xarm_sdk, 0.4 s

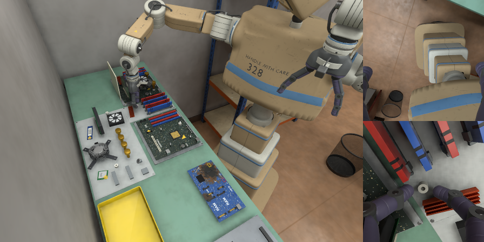R 362 -512 21, 0 0 -100, 80 60 0, 23, tips 0 -20 146, 0 20 147. L 279 153 352, 0 0 -100, 0 -100 0, 126, tips 0 75 146, 0 -74 147. Base. Camera 867 159 719, -56 -43 -71, -63 78 3
right.set_servo_cartesian([362.2, -511.9, 21.3, -179.9, -0.2, 127.1])
right.set_gripper_position(157)
right.move_thumb(0.0, -20.3, 145.6)
right.move_index(0.0, 19.6, 146.5)
left.set_servo_cartesian([278.7, 152.5, 352.4, -179.9, 0.1, 0.0])
left.set_gripper_position(850)
left.move_thumb(0.0, 74.6, 146.0)
left.move_index(0.0, -74.0, 146.6)
base.move(0.0, 0.0, 0.0)

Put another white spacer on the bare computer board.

right.set_servo_cartesian([362.7, -512.3, 13.4, -180.0, -0.2, 127.0])
right.set_gripper_position(81)
right.move_thumb(0.0, -14.5, 145.6)
right.move_index(0.0, 12.6, 146.6)
left.set_servo_cartesian([278.7, 152.6, 352.4, -179.9, 0.0, -0.1])
